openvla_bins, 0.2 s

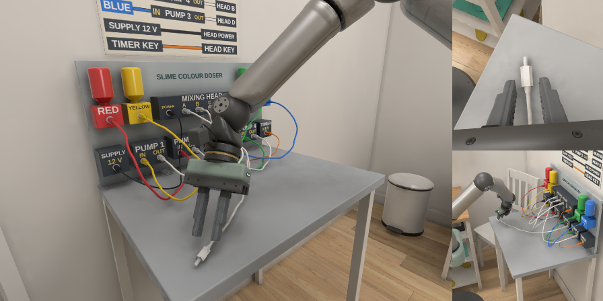R -33 140 412, -18 95 -24, -92 -8 39, 25. Camera 287, -4 -96 -28

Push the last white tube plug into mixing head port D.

125 139 126 128 128 128 59
